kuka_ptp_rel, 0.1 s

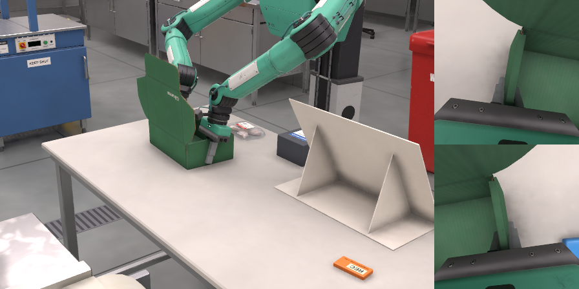R joints 56 20 -89 90 -139 74 -108, 575 -27 24, 30 2 -95, 8 -100 0, 9. L joints 79 40 -122 102 51 -51 87, 553 227 21, 28 2 -96, 7 -100 1, 9. Torso joints 774. Base. Camera 1315 1729 759, -43 -82 -38, -89 47 1

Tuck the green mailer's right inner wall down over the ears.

R: PTP_REL {A1 -0.13, A2 -0.14, A3 -0.09, A4 -0.42, A5 -0.06, A6 -0.30, A7 -0.09}
R: GRIP(6.5)
L: PTP_REL {A1 0.01, A2 -0.04, A3 0.00, A4 -0.10, A5 0.11, A6 0.04, A7 -0.10}
L: GRIP(8.1)
